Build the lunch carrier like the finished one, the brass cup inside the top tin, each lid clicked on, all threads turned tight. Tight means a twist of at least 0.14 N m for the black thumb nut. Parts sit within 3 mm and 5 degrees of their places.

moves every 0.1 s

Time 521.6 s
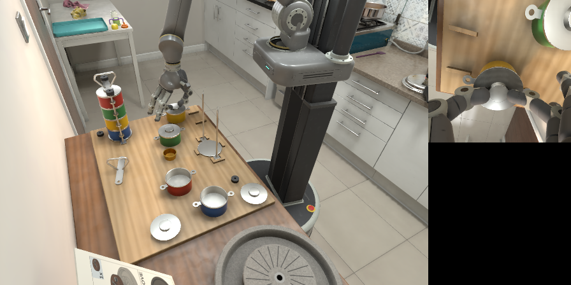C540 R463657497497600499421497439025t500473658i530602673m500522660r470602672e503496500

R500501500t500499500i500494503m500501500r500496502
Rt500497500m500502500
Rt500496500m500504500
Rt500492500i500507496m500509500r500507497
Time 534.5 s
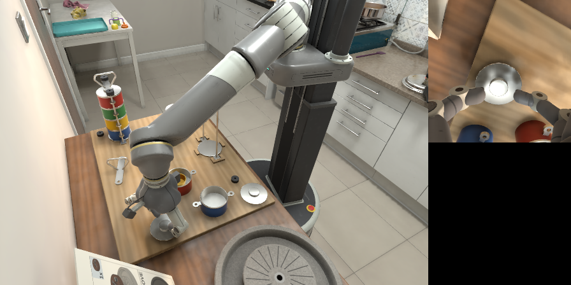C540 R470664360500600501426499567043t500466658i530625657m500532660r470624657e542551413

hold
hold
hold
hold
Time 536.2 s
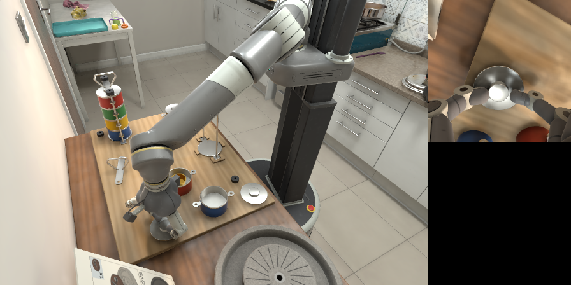C540 R470667360500600500426500567030t500472658i530625657m500526660r470624657e540553413

Rt500503500m500496501
Rt500503500m500495500
Rt500499500m500499500
Rt500501499i500498502m500497498r500499501
Rt500502498i500493506m500495497r500495504
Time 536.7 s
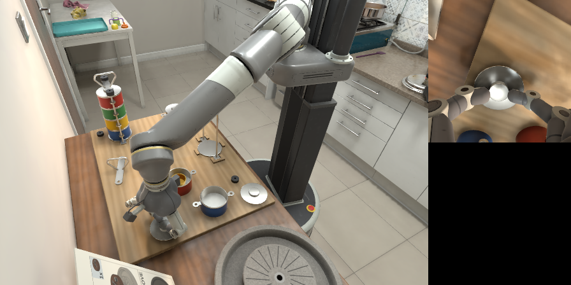C540 R470667360500600500426500567026t500473658i530624657m500523660r470624657e540553413

R500498500r500493506
R500495500t500503498i500492506m500495498r500493506
R500491500t500504498i500492506r500492506
R500489501i500492506m500494498r500492506
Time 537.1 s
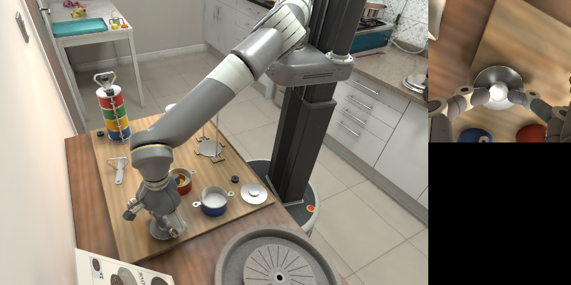C540 R470665360500600500426500567025t500473658i530615665m500522660r470616664e541552414

R500488501i500492505r500493505
R499487500i500492505r500492505
R499485500i500492505
R500485501i500492505r500494503
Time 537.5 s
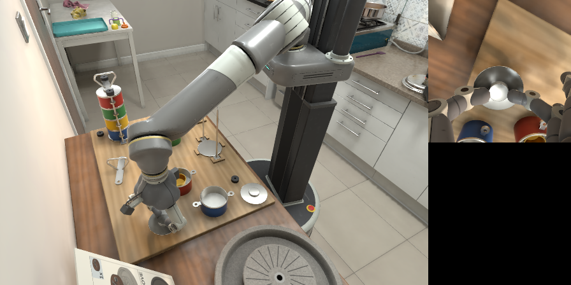C540 R469660360500600500426500567025t500473658i530605671m500522660r470607671e541548414

R501491500i500493504r500494503
R500497500r500494503
Ri500497501r500494503
Ri500498501r500494503
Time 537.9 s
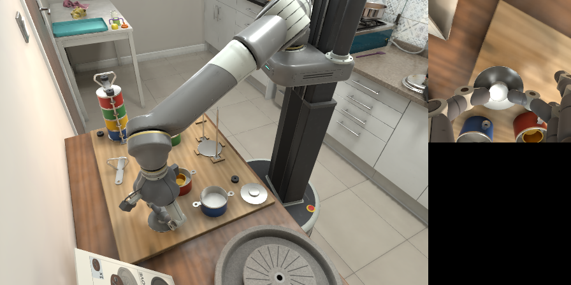C540 R469657360500600500426500567025t500473658i530598675m500522660r470600674e542547414

R501498502i500498501
R502489512500503500500i500497501r500497501e509487500
R503481523500506500500e515476501
R506479535500509500500
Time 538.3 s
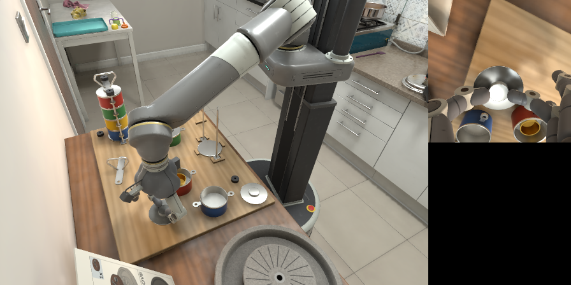C540 R470653365500600500429500571025t500473658i530595676m500522660r470595676e545541414

R507484544501512500500
R508491547502514500500
R508497547502513500500
R508502543502511500500
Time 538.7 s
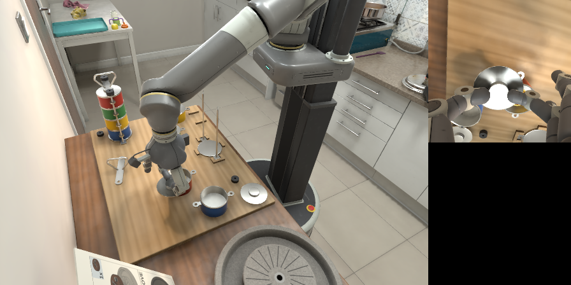C540 R474649385499600501444499583025t500473658i530595676m500522660r470595676e552528417

R507504537501509500500
R504504529501506501500e507495501
R502504521501504501500
R501502511501502500500
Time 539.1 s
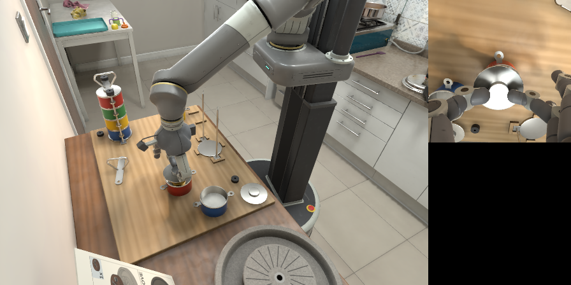C540 R476650399498600502453498588025t500473658i530595676m500522660r470595676e555524418

hold
hold
hold
R501505500
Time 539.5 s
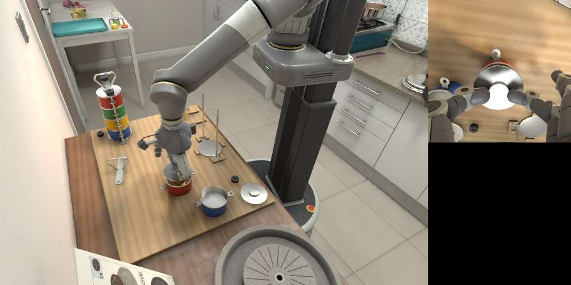C540 R476651400499600502453497588025t500473658i530595676m500522660r470595676e555524418

R500511500
R500512500500500501500
R500510500
R500507501
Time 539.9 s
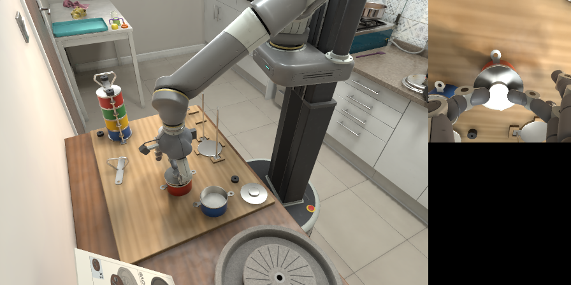C540 R476655400498600503453497588025t500473658i530595676m500522660r470595676e554527417

R500505500
R500507500
R500509500
R500511501
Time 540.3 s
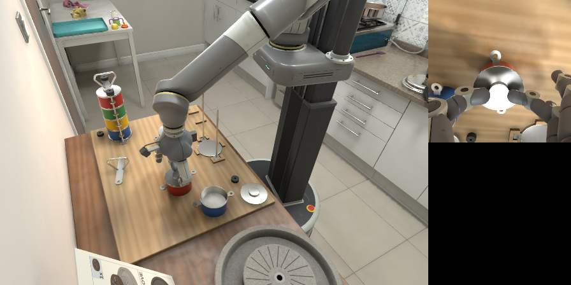C540 R476657400498600502453497588026t500473657i530595676m500522659r470595676e554528417

R500515501
R500518501
R500519500
R501518500
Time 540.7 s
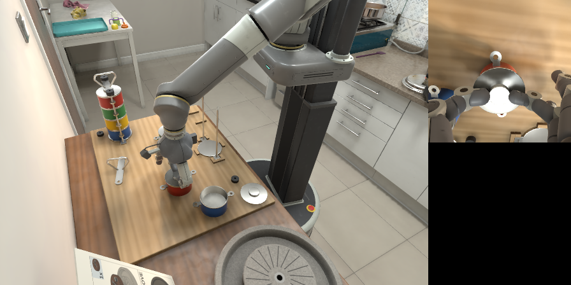C540 R476659399497600502453497588027t500473655i530595676m500524658r470595676e553529416

R500514501
R500508501
R500501501
R500497501
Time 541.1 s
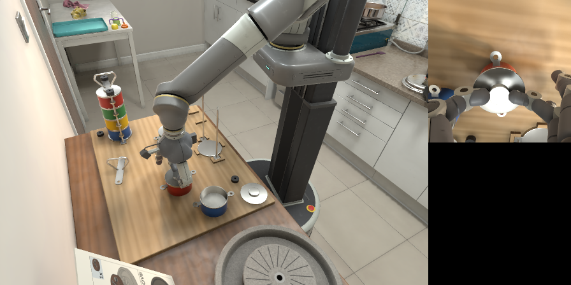C540 R476659399498600502453498588027t500473656i530595676m500523659r470595676e553529417

R501494501
R500494501
R500495500i500502499m500494498r500502499
R500496500
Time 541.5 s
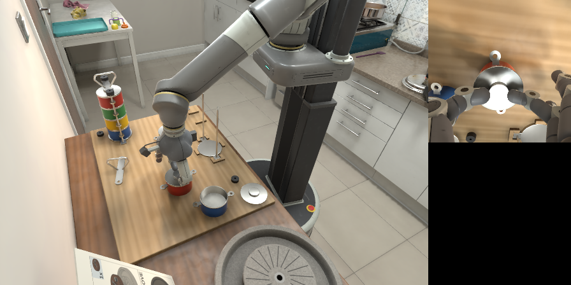C540 R476657400498600502453497588025t500473658i530595676m500522660r470595676e554528417

R500496500
hold
Ri500499500m500494497r500499501
hold
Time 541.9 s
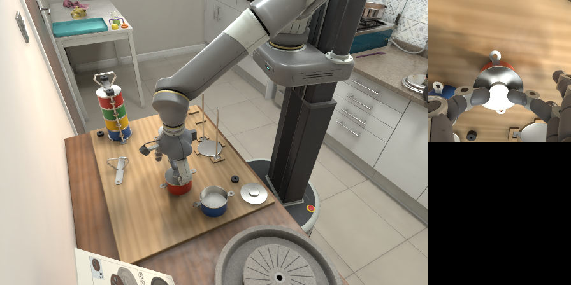C540 R476656400498600503453497588025t500473658i530596676m500522660r470596675e554527417

hold
R500502500t500507497i500506498m500489495r500505497
R500504500t500506498i500506497m500491496r500506497
R500504500t500502499i500501500m500497499r500501499
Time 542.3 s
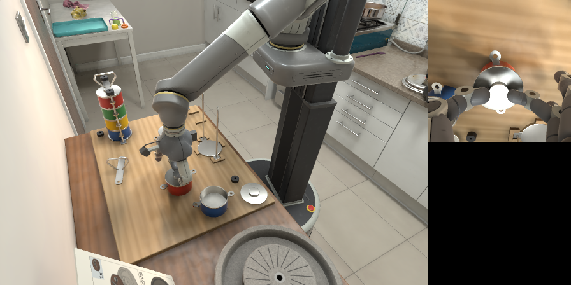C540 R476657400498600503453497588025t500473658i530600674m500522660r470599674e554528417

Rt500499500i500495502m500501500r500497502
Rt500497500m500502500r500496502
Rt500496500i500497501m500504500
Rt500495500m500505500
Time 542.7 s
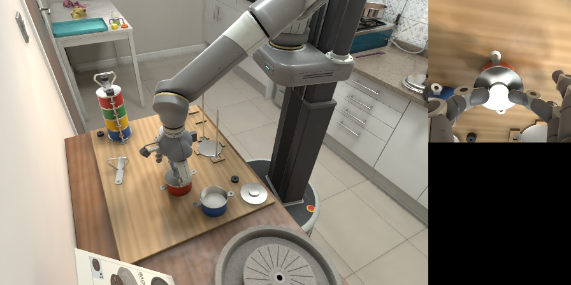C540 R476657399498600503453497588029t500471658i530595676m500524660r470596676e553528417

Rt500494500i500514493m500508500r500514493
Rt500496500i500520489r500517490
Rr500516490
Ri500515489r500513491
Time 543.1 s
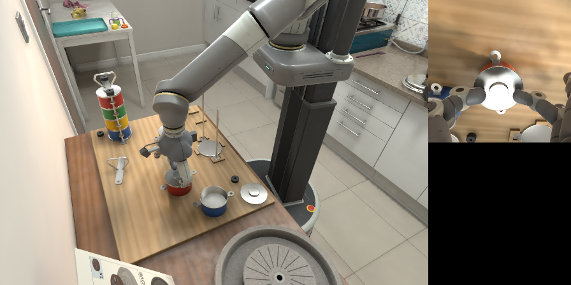C540 R476657400498600503453497588041t500467658i530612667m500531660r470611667e553528417

Ri500511491r500512490
Ri500509493r500509493
R500498500i500505496r500504496
R503491499499501500500r500505496
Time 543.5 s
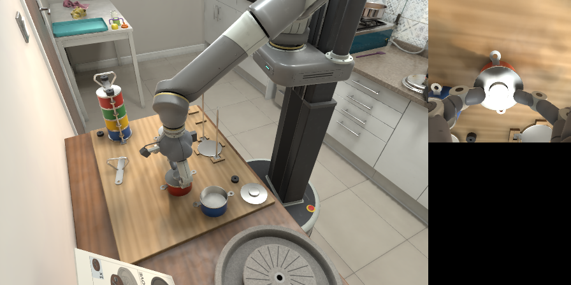C540 R476657400498600503453497588042t500466658i530625657m500532660r470621660e553528417

R508484496498502499500r500505496
R519482491495505498500i500502498e513483506
R530485487492507497500r500501499e517480507
R538486487490509495500r500501499
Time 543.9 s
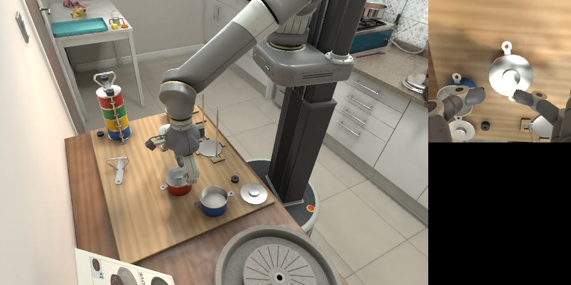C540 R484650396500600495460505591042t500466658i530622659m500532660r470624658e559520419

R543487488488511494500
R544490492488512494500
R544492497488512493500
R545494502488511492500e507475518
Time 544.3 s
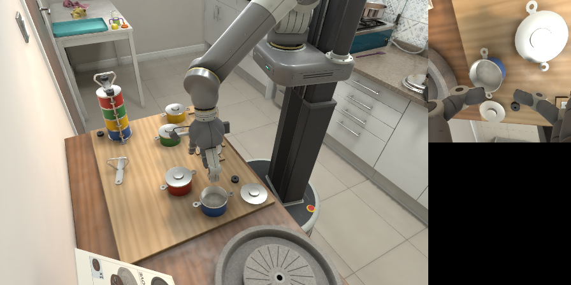C540 R503645391507597476478525594042t500466658i530622659m500532660r470623658e565507427

R543496508488511491500e504479517
R544501514489511491500e500483514
R544506517489510491500e498489509
R543513516490509491500e498500500
